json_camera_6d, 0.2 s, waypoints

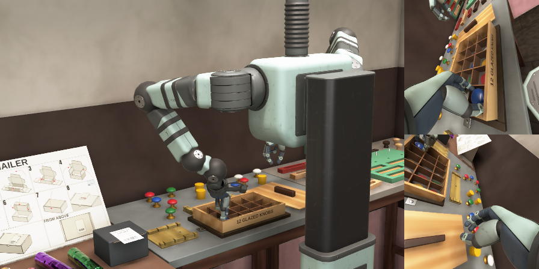R 268 98 1971, 4 98 21, -100 2 7, 13, tips 13 26 104, 20 52 105, 5 52 105, -8 34 55. L 70 263 1672, 2 99 16, -18 16 -97, 21, tips 13 -16 104, 13 -62 105, 5 -37 57, -8 -35 50. Base. Camera 1451, -3 -97 -22
{"right": {"position": [0.268, 0.098, 1.971], "rotation": [-0.065, 0.209, -0.976, -0.997, 0.021, 0.071], "gripper": 0.013, "thumb": [0.013, 0.026, 0.104], "index": [0.020, 0.052, 0.105], "middle": [0.005, 0.052, 0.105], "ring": [-0.008, 0.034, 0.055]}, "left": {"position": [0.070, 0.263, 1.672], "rotation": [0.983, 0.012, -0.184, -0.183, 0.159, -0.970], "gripper": 0.021, "thumb": [0.013, -0.016, 0.104], "index": [0.013, -0.062, 0.105], "middle": [0.005, -0.037, 0.057], "ring": [-0.008, -0.035, 0.050]}, "base": [0.000, 0.000, 0.000]}

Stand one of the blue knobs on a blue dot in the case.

{"right": {"position": [0.268, 0.098, 1.971], "rotation": [-0.065, 0.210, -0.975, -0.997, 0.020, 0.071], "gripper": 0.013, "thumb": [0.013, 0.027, 0.104], "index": [0.020, 0.052, 0.105], "middle": [0.005, 0.053, 0.105], "ring": [-0.008, 0.034, 0.055]}, "left": {"position": [0.069, 0.245, 1.672], "rotation": [0.983, 0.012, -0.184, -0.184, 0.160, -0.970], "gripper": 0.029, "thumb": [0.013, -0.010, 0.104], "index": [0.012, -0.067, 0.105], "middle": [0.005, -0.037, 0.057], "ring": [-0.008, -0.035, 0.050]}, "base": [0.000, 0.000, 0.000]}
